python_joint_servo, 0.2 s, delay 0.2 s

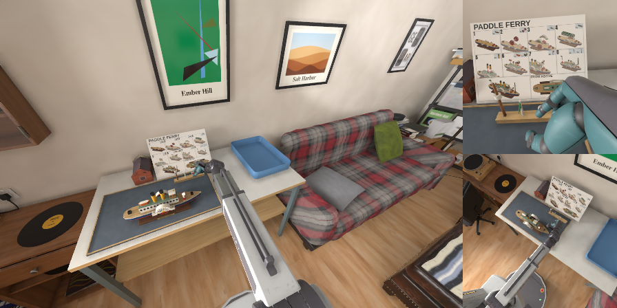R joints -1 87 128 34 -40 12, 800 129 142, 17 65 -74, 97 -23 2, 8, tips 15 28 122, 15 67 123, 7 36 87, -8 31 79, -18 32 71. Torso joints 635. Base. Camera 37 143 812, 77 -26 -58, -32 -95 0
arm.servo_j([-0.024, 1.511, 0.128, 0.588, -0.704, 0.214])
arm.gripper.move(0.008)
arm.move_thumb(0.015, 0.028, 0.122)
arm.move_index(0.015, 0.067, 0.123)
arm.move_middle(0.007, 0.036, 0.087)
arm.move_ring(-0.008, 0.031, 0.079)
arm.move_little(-0.018, 0.032, 0.071)
torso.move(0.635)
base.move(0.000, 0.000, 0.000)

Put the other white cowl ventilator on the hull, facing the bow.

arm.servo_j([-0.018, 1.456, 0.173, 0.448, -0.589, 0.389])
arm.move_ring(-0.008, 0.031, 0.078)
arm.move_little(-0.018, 0.033, 0.070)
